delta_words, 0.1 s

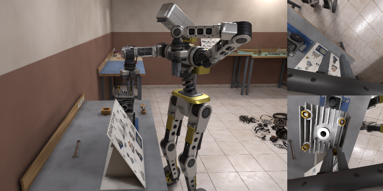R -81 383 1275, 0 100 0, 90 0 44, 12. L 167 250 1107, 0 100 0, 50 0 -87, 24. Base. Camera 1431, 0 32 95, 100 0 0

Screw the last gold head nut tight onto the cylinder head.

R right 0 open 10 B500500500
